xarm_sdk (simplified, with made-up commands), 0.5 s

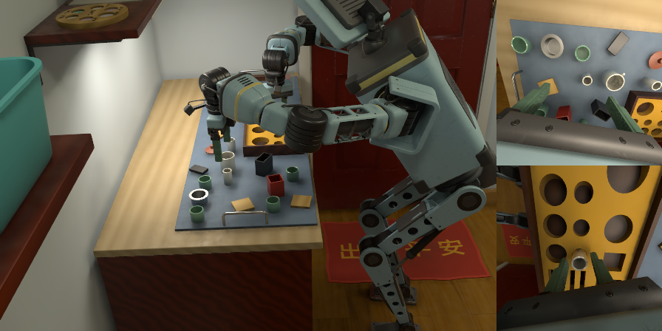R 469 -84 65, 0 -1 -100, 91 42 0, 42. L 575 323 154, 0 -1 -100, 0 -100 1, 105. Base. Camera 204 1681 931, 18 -84 -52, -98 -17 -7
right.set_servo_cartesian([468.8, -83.9, 65.5, -179.8, 0.4, 115.0])
right.set_gripper_position(324)
left.set_servo_cartesian([574.7, 323.2, 154.0, 179.6, 0.2, -0.3])
left.set_gripper_position(812)
base.move(0.0, 0.0, 0.0)

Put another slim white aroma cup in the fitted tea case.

right.set_servo_cartesian([510.2, -144.0, 124.8, -180.0, 0.4, 109.8])
left.set_servo_cartesian([588.8, 228.5, 137.6, 179.7, 0.2, -0.3])
left.set_gripper_position(391)
